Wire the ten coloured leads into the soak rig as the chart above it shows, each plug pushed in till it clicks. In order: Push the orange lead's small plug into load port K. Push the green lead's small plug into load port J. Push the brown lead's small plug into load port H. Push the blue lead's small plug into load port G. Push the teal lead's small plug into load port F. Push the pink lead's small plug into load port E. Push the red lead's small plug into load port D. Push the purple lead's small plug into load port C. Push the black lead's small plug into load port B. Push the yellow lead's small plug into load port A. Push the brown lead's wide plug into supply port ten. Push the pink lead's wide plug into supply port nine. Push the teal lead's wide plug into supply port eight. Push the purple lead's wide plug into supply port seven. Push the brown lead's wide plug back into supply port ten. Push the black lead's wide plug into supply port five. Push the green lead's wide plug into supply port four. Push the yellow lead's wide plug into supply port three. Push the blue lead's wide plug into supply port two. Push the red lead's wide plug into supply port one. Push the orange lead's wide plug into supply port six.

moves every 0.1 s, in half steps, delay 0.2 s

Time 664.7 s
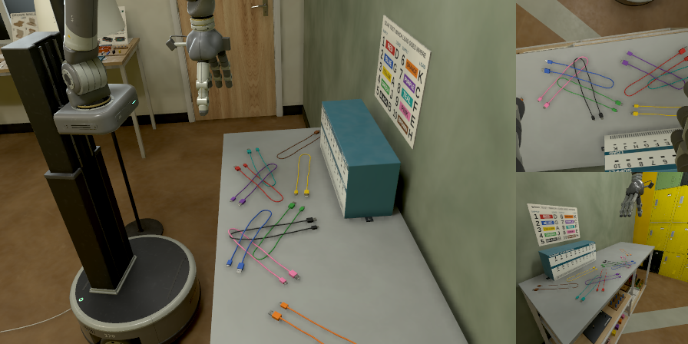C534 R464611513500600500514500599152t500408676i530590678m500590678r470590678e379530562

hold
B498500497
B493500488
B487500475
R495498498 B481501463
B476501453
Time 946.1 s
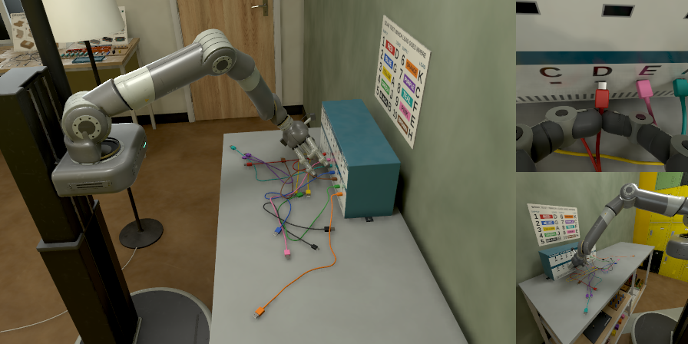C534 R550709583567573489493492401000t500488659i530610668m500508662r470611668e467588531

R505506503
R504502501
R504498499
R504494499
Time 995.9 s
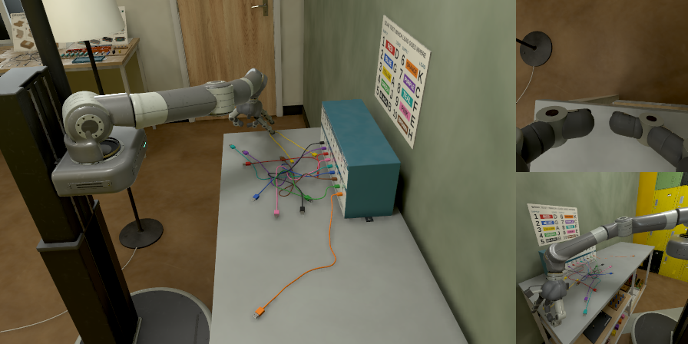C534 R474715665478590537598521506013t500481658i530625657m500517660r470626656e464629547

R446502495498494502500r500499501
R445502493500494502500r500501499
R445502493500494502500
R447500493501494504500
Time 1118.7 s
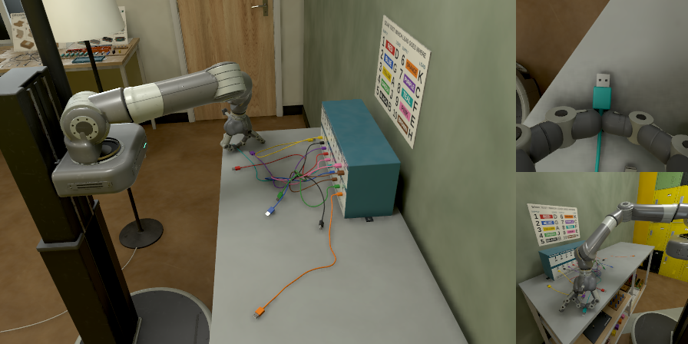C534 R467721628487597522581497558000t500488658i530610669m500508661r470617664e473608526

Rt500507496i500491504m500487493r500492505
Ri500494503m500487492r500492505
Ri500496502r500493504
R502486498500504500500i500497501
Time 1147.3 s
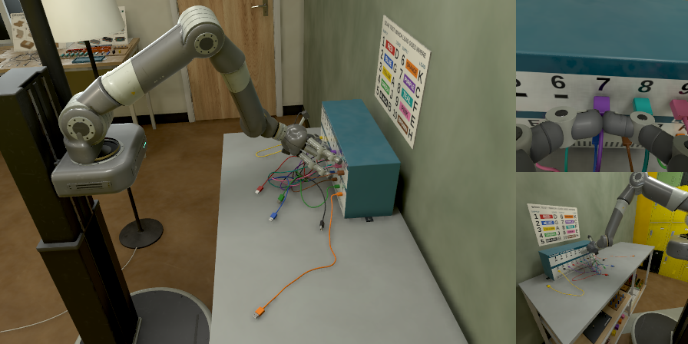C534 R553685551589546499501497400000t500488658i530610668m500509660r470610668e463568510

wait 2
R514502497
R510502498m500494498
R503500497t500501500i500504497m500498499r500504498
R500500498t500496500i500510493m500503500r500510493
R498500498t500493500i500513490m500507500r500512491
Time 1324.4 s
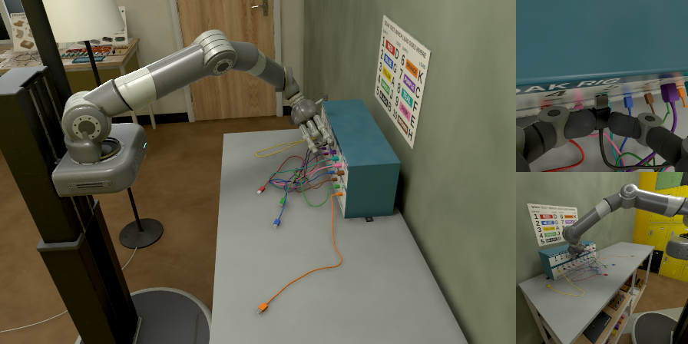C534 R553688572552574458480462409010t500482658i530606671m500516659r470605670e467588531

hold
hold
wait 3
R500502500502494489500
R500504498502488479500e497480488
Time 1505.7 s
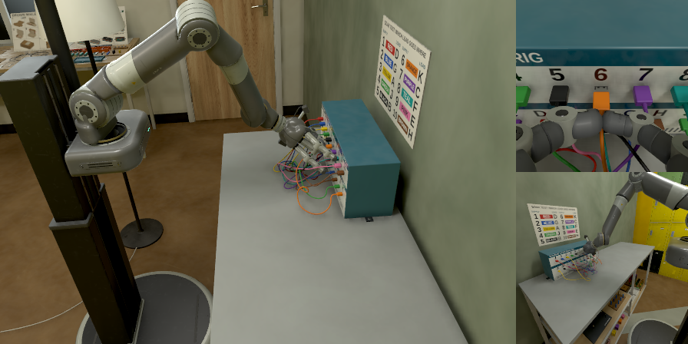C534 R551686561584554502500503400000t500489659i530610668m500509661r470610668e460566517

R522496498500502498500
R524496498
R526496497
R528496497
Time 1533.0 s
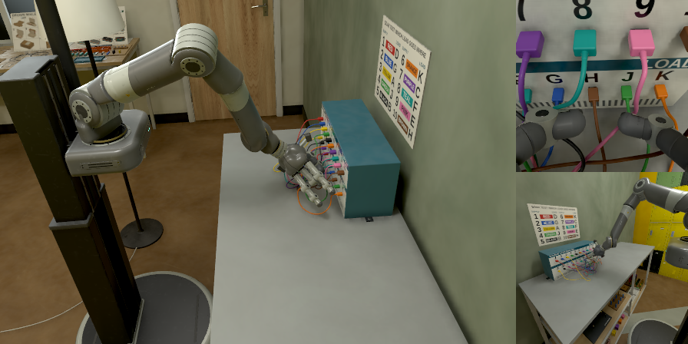C534 R548700537580560501498505400030t500472657i530622659m500526659r470624657e460575494

R499498494t500493501m500507501
hold
R499500496t500498501m500502501
R500500498t500500501
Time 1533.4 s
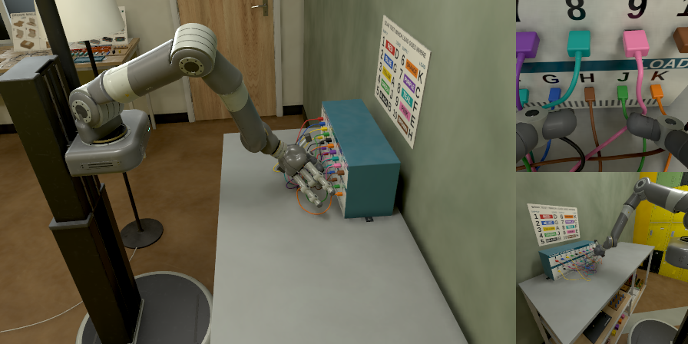C534 R547700536580560501498505400047t500464657i530622659m500534660r470624657e460575493

Rt500502500m500499501
Rt500503500
Rt500504500m500498501
Rt500504500m500498500
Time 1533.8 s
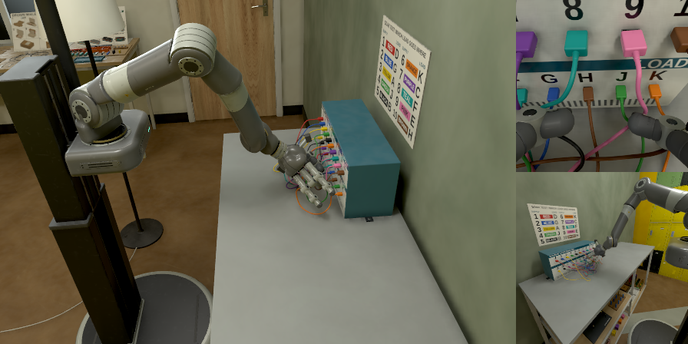C534 R547700535580560501498505400048t500463658i530622659m500534660r470624657e459574493

hold
Rt500503500m500499500
hold
R496496501
R490488502
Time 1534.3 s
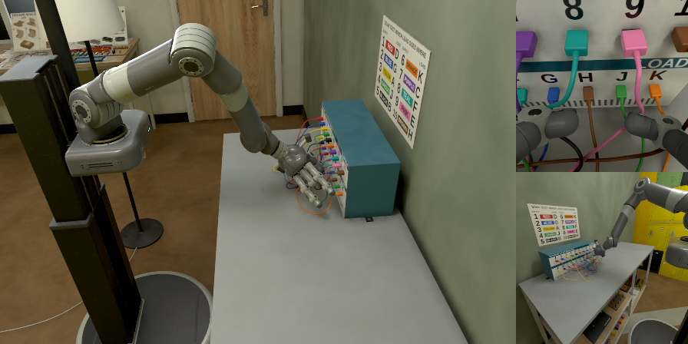C534 R547700535580560501498505400041t500467658i530622659m500531660r470624657e459574493

R485480505
R479474506
R479470506
R479468506t500499500m500499500
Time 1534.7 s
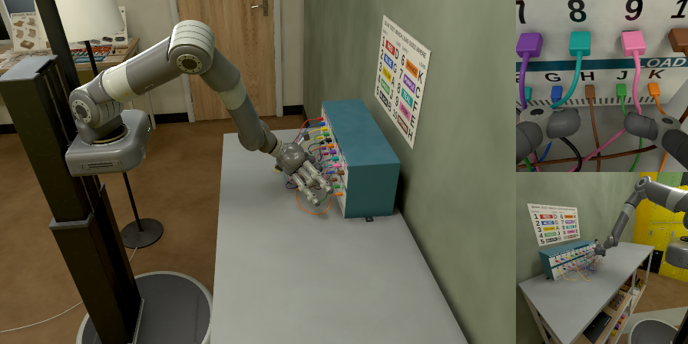C534 R545698536580560501498505400039t500468658i530622659m500531660r470624657e458572493

R479468506e479472498
R483468505e481474497
R488476502e484476503
R492482503e489482506
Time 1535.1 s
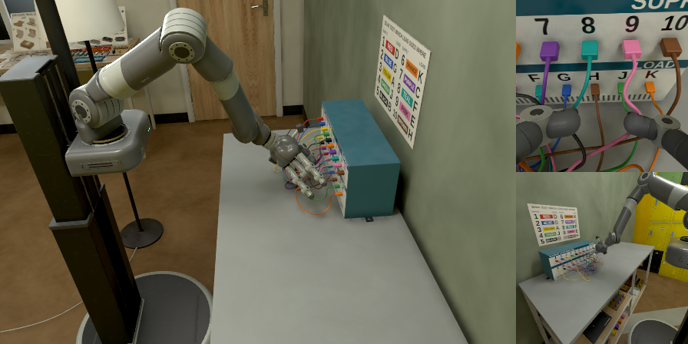C534 R540691537580560501498505400039t500468658i530622659m500530660r470624657e454565493

R494490503
hold
hold
R503506495t500499500m500502500
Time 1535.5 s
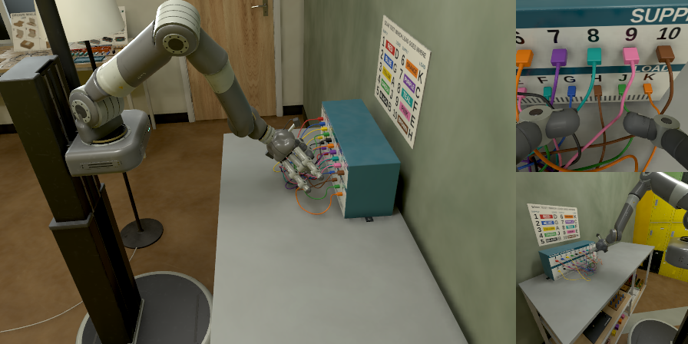C534 R538686538580560501498505400039t500467658i530622659m500530660r470624657e451561494

R505510493t500498500
R508516490m500502500
R510524490
R513530492
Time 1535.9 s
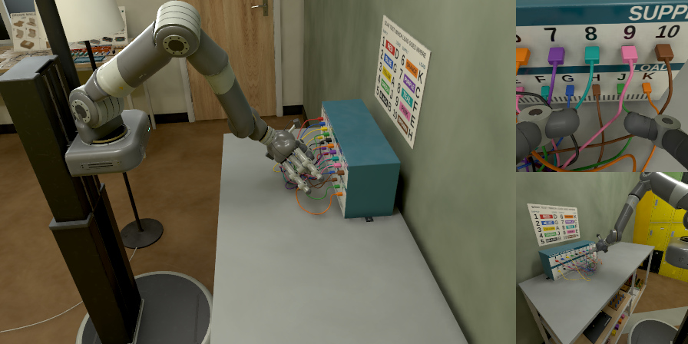C534 R539688537580560501498505400041t500467658i530622659m500531660r470624657e452562494

R517534495
R522534498
R522534500
R523528502
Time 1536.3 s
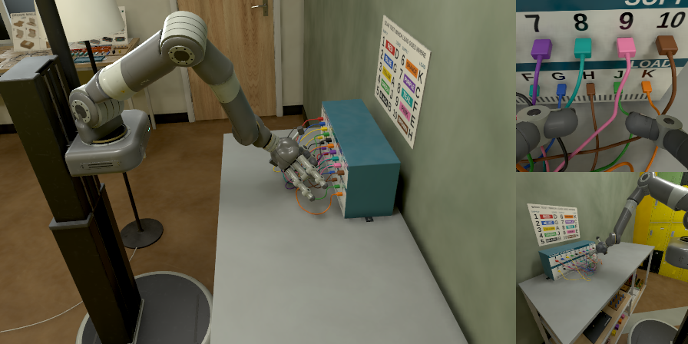C534 R542694535580560501498505400043t500465658i530622659m500532660r470624657e456568492

R521522502
R514514501
R506510501
R504504499
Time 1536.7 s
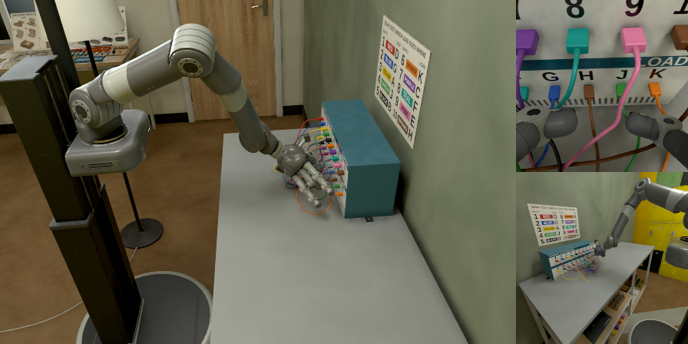C534 R547700536580560502498505400043t500465658i530622659m500532660r470624657e460575492

hold
hold
hold
R506506501
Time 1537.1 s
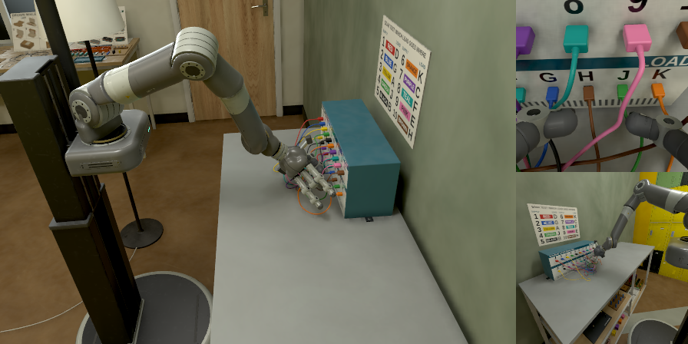C534 R548701536580560502498505400043t500465658i530622659m500532660r470624657e460576492

R512514500
R512516500
R512512500t500502500i500503498m500499500
R509506503t500504499i500501499m500496499r500497502
R505504505t500505500i500502498m500496500r500501500
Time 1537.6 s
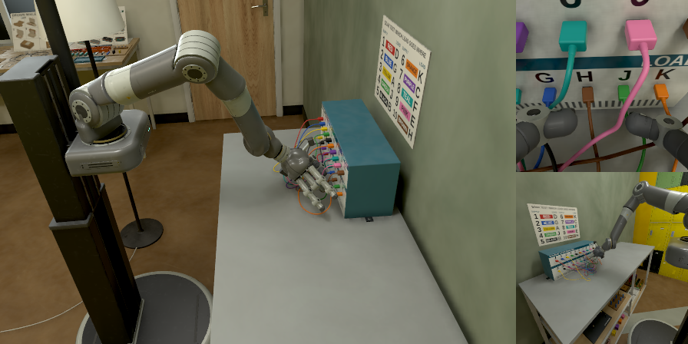C534 R550704536580560502498505400043t500465658i530622659m500532660r470624657e462579493

R503502506t500502499i500501499m500498499r500501500
R501502506t500502500i500496503m500498499r500497503
R499500506t500504500i500501499m500495500r500499500
R499500508
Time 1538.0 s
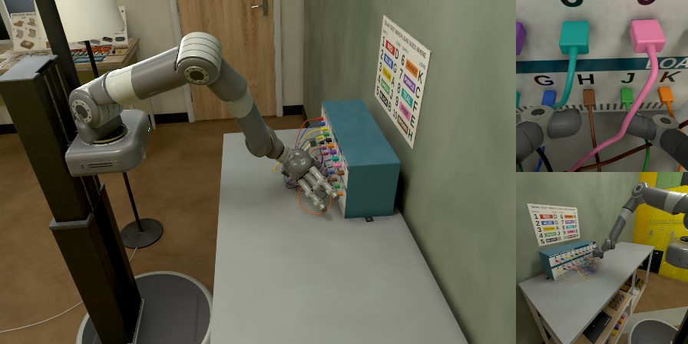C534 R551705536580560501498505400036t500469658i530624658m500529660r470625657e462580493

R501500508m500496501
R501500506t500507500m500495500
R501500504t500503500m500495500
R501500506t500506500m500495500
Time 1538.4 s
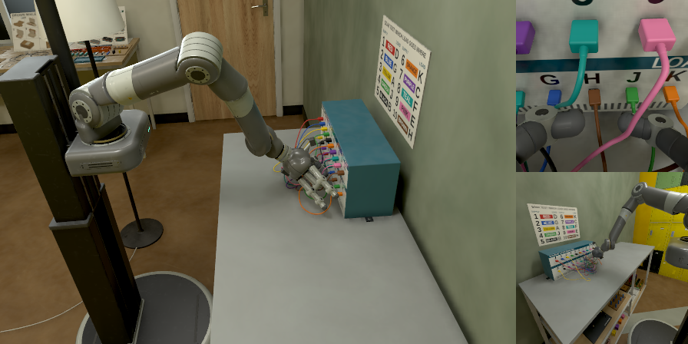C534 R551705538580560502498505400028t500473658i530624657m500524660r470619662e463580494

R501500506m500495500r500506495
R501500504t500503500m500495500
R500500502t500503500m500496500
R500502502t500503500
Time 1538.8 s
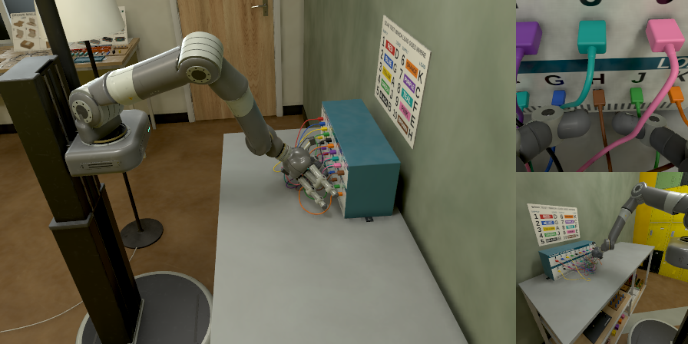C534 R551705539580560502498505400017t500478658i530625657m500519660r470620661e463580495

Rt500504500
Rt500501499i500498502m500497499r500499501
Rt500502500i500500501m500499500r500500499
Rt500501499i500498502m500498499r500499501
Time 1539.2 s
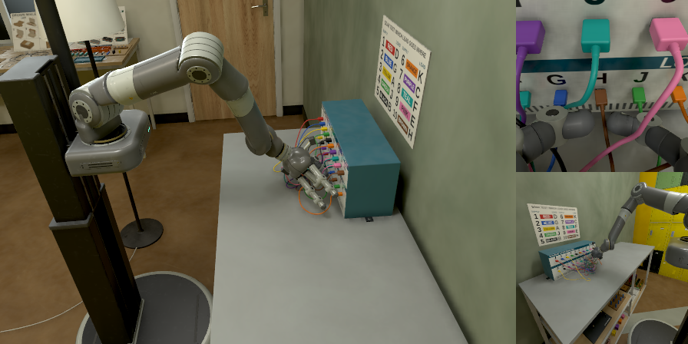C534 R551705540580560502498505400009t500482658i530625657m500515660r470625657e463580495

Rt500501500i500500499m500501500r500502498
hold
Rt500501501i500503497m500501501r500503498
Ri500504496
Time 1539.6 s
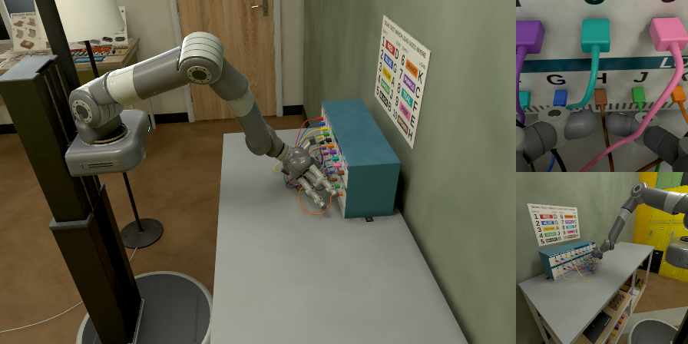C534 R551705539580560502498505400007t500483657i530622659m500514659r470623659e463580495

hold
Ri500505494
R502502500i500506493
R506506501i500506493
R508510501i500506492
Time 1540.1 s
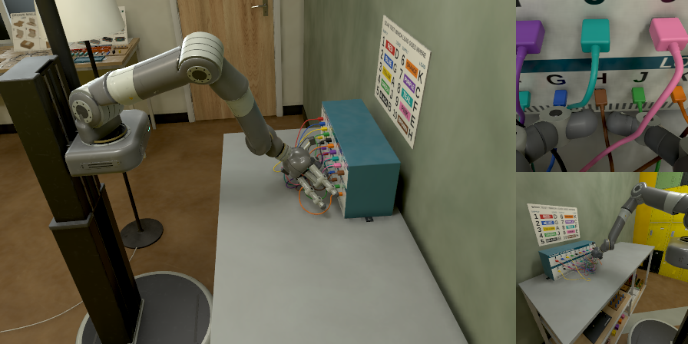C534 R551705539580560502498505400007t500484658i530622660m500514660r470625657e463580495

R510510500i500506492
R508508501i500506492
Ri500507491
Ri500507490
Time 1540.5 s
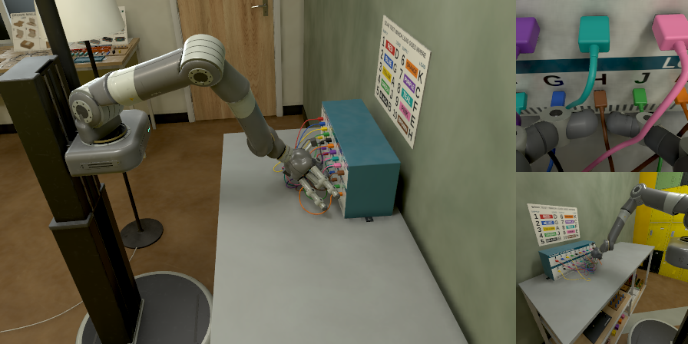C534 R553706539580560502498505400007t500484658i530624658m500514660r470625657e464582496

Rt500499500i500508489
Ri500508489
Ri500507490
Ri500506490
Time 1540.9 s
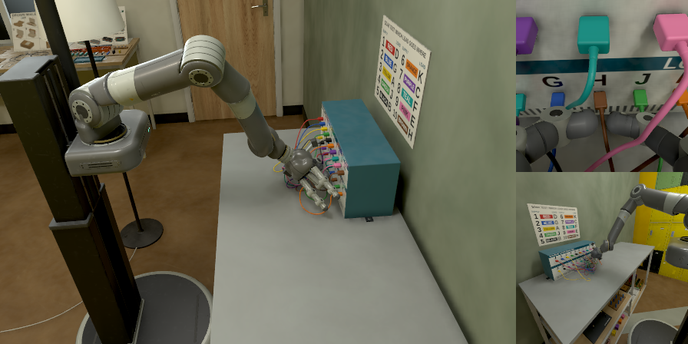C534 R553707539580560502498505400007t500484658i530627654m500514660r470625657e464582496

Rt500503500i500502497m500497500
Rt500505500i500496504m500495500
Ri500495505m500495500
R502504502t500504500i500497503m500494499
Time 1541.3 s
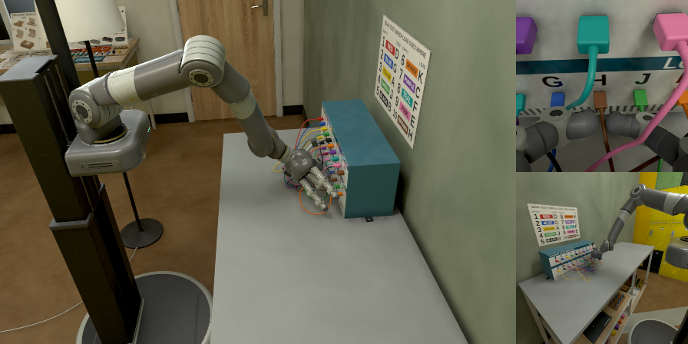C534 R553707539580560502498505400005t500485658i530629652m500513660r470625657e464582496

Rt500504500m500494499
R502502502
Rt500504500m500494499
R506502501t500501499i500501499m500496498r500499501
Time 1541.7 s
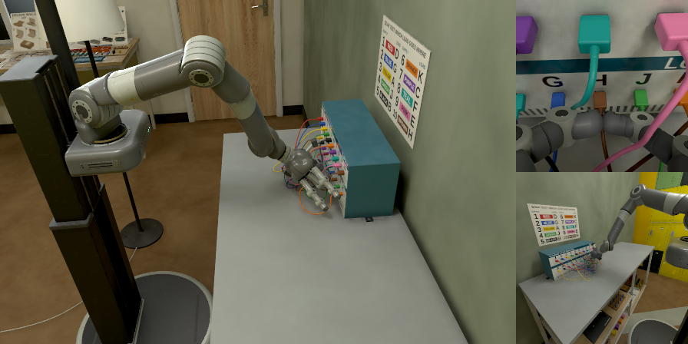C534 R553707540580560502498505400000t500489658i530623658m500509661r470625657e464583496

R511504502t500502499i500498502m500495497r500494505
R511504504i500496503r500493506
R513502504i500495504r500492506
Rr500493505
Rr500493505
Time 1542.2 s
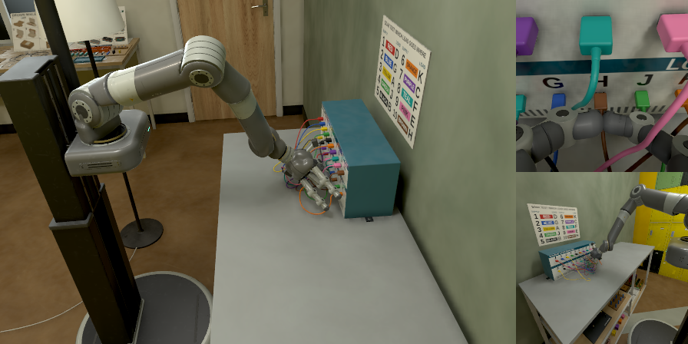C534 R553707540580560502498505400000t500489658i530621660m500509661r470620660e464583496

Ri500501499
hold
Rr500498502
hold
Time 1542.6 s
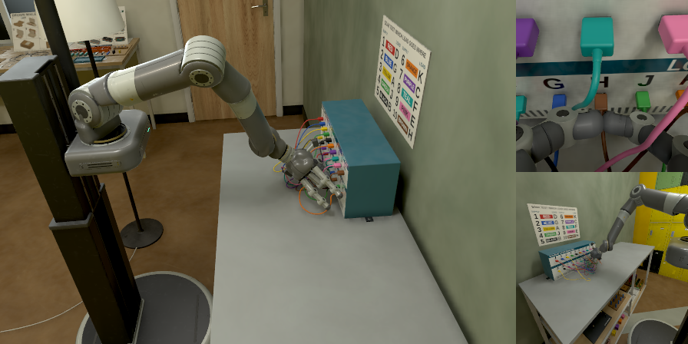C534 R554707540580561502498505400000t500490657i530614666m500509661r470613666e465583496

hold
R513502502
R514502501
hold
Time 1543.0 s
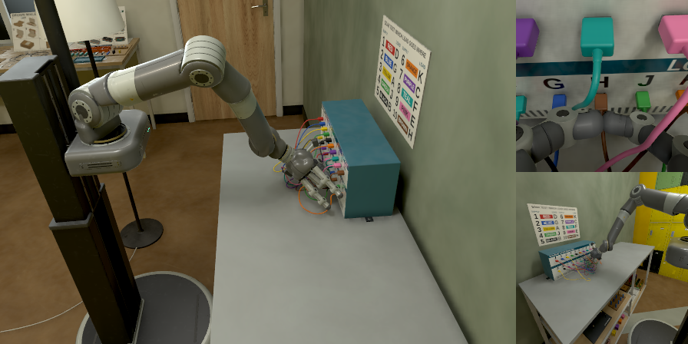C534 R554707540580561501498505400000t500490657i530613667m500509660r470611668e465583496

R514502501
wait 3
R516502499
R518502499
hold
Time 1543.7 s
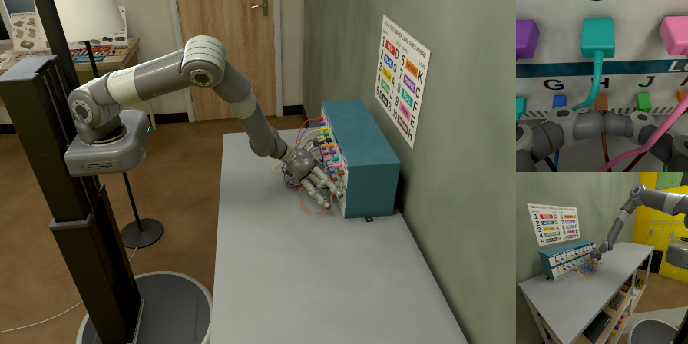C534 R554707540580561502498505400000t500490657i530613667m500509660r470611668e465583496

hold
R512502500
R506502501i500505496
R502502502t500499500m500497499r500503497
R498502502t500496500i500505496m500502499r500509493
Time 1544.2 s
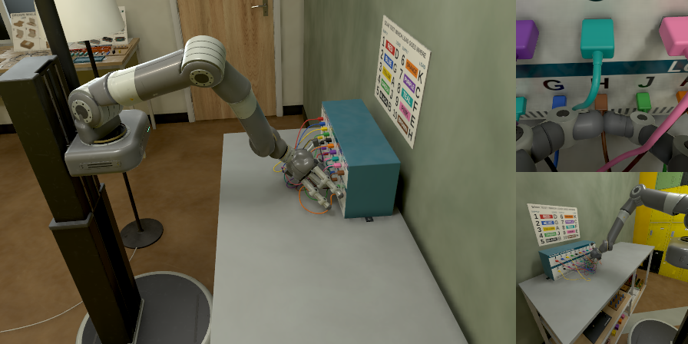C534 R554707540580561502498505400000t500490657i530613667m500509660r470611668e465583496

R496500503t500494501i500505496m500505500r500513490
R496498501t500494501i500506495m500506500
R494496499t500495501i500507494m500505501
R494492499t500496500i500508492m500504500
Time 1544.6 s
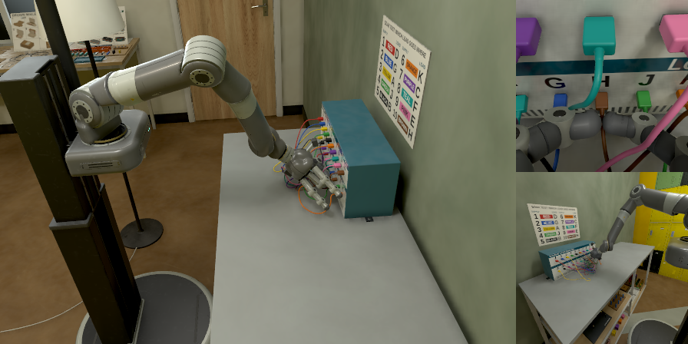C534 R553707540580560502498505400002t500486657i530616665m500512660r470622660e465583496

R494488499t500497500i500510491m500502500
R492488499t500495500i500511490m500503500
R493492497t500495500i500511488m500502500
R499496494t500493500i500507492m500504500
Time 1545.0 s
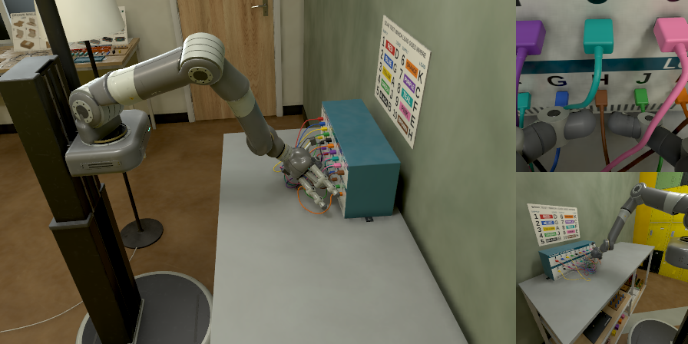C534 R552705540580560502498505400011t500482658i530621660m500516660r470624657e464581496

R501500494t500494500i500500499
R499500494t500494500i500498502m500504500
R499500494t500494500m500504500
R499498494t500494501m500504500
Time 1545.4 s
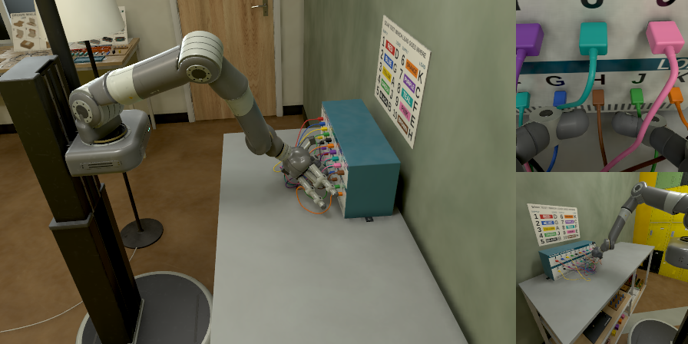C534 R551704539580560501498505400021t500475657i530624657m500520660r470624657e463580495

R501498494t500493501i500503497m500505500
R501500494m500504500
R499500494t500493500m500506500
R499500494t500495500m500504500
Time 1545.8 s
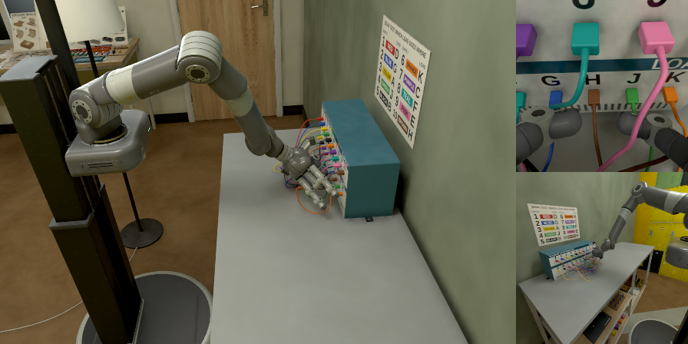C534 R551704538580560501498505400033t500468658i530623659m500525660r470624657e462579495

R499498494t500493499m500506500
R499498494t500495500
R495496495m500504500
R489492498t500499501
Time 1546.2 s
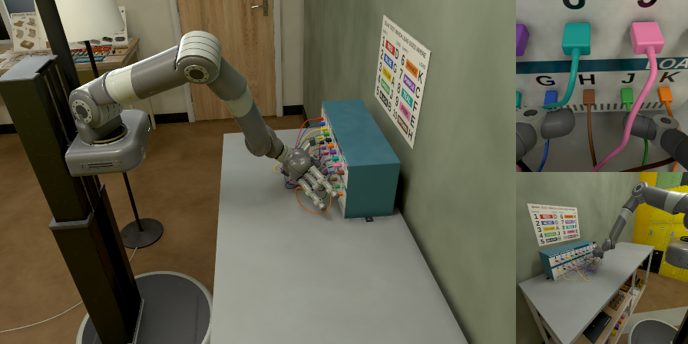C534 R551704536580560501498505400045t500462657i530622659m500530660r470624657e462579494

R488488500t500501501m500502500
R488488500t500502501
R492492499t500503501
hold
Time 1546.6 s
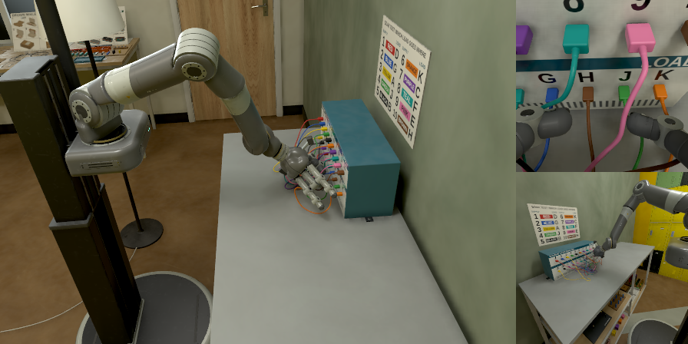C534 R549702536580560501498505400049t500461658i530622659m500533660r470624657e461577493

Rt500503500m500499500
hold
Rt500502500
hold
R496496499t500501499
R492492499
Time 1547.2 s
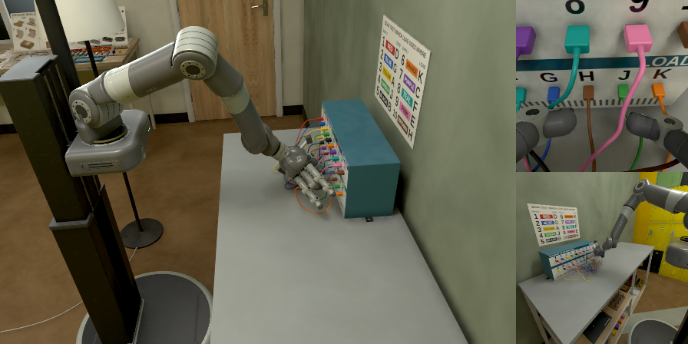C534 R548701536580560501498505400045t500464659i530622659m500533660r470624657e460576493

R487484498
R481478497
R479476498
R482474499
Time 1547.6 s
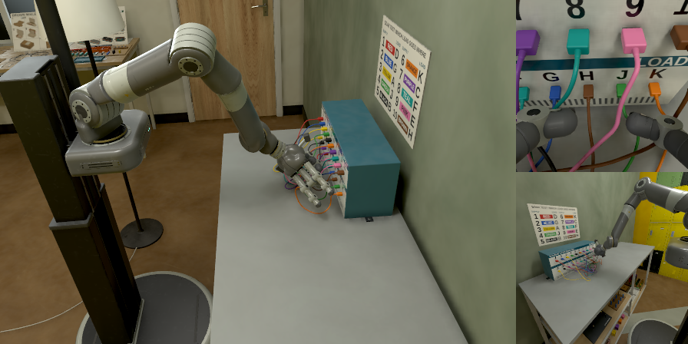C534 R546699536580560501498505400044t500465658i530622659m500533660r470624657e459574493

R482472501
R484470501
R488474502
R492480501
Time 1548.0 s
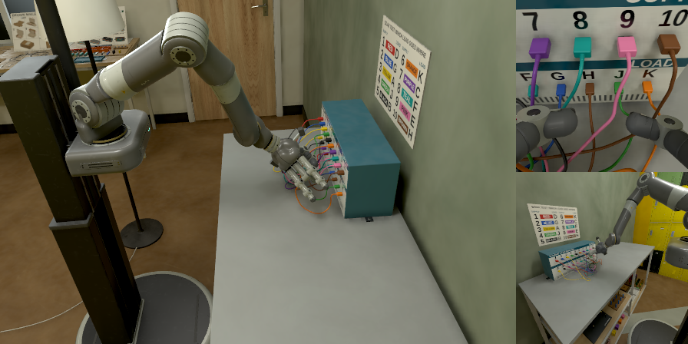C534 R542693535580560501498505400044t500465658i530622659m500533660r470624657e455568493

R498488500
R500494500
hold
hold
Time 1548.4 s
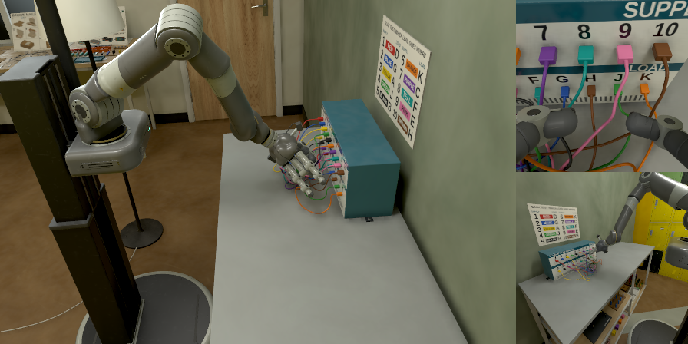C534 R540689536580560501498505400044t500465658i530622659m500533660r470624657e453563493

R496492503t500498500m500502500
R493480505500500502500t500494506m500506506
R487470508501500504500
R484466515501500504500
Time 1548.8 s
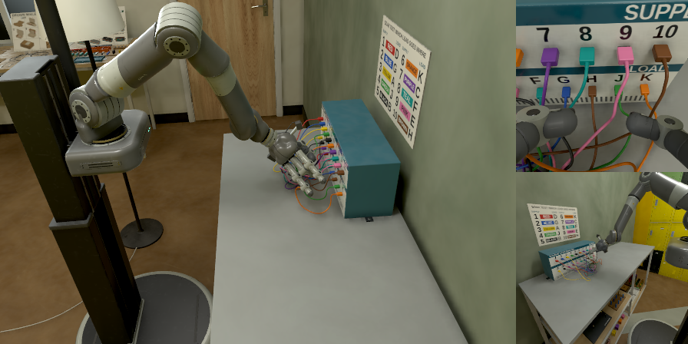C534 R540688536580561502498505400045t500465658i530622659m500533660r470624657e452563494

R486468523501500504500
R485474531
R486480537501502504500
R488488537e496488523
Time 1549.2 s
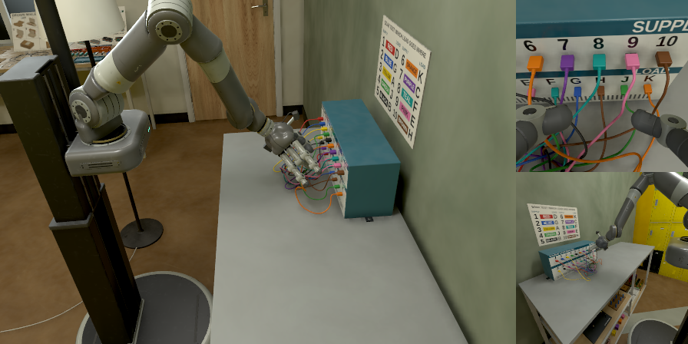C534 R536681540578563502498506400056t500459664i530622659m500539666r470624657e448555498

R493494528501500504500
R497500517
R500500510
R499500504
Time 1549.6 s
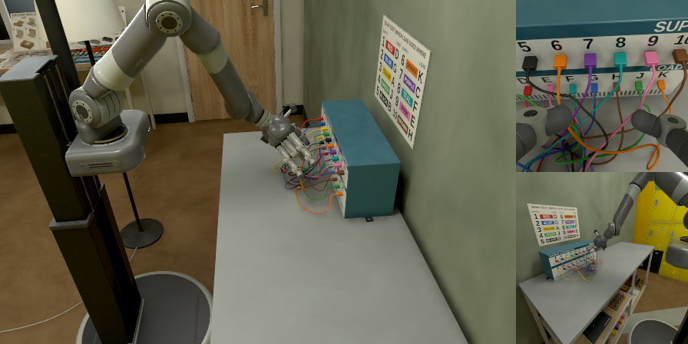C534 R534678547576565502497506400056t500459664i530622659m500539666r470624657e446552503

hold
hold
R499500506500500502500t500498503m500504506
R497500517501500504500t500494510m500506510
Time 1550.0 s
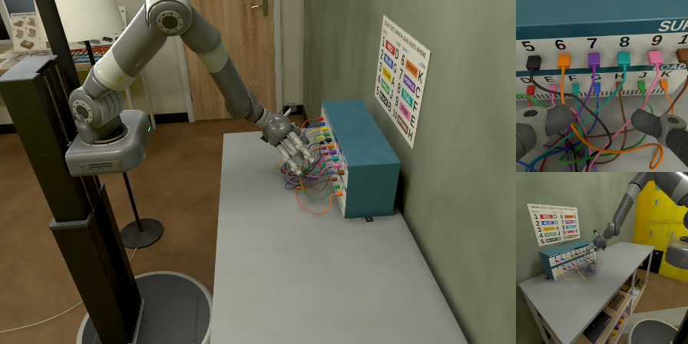C534 R534679548576565502497506400056t500459664i530622659m500539666r470624657e446552504

R497500531m500506509
R497502539500500502500
R496504545501500504500
R498504543
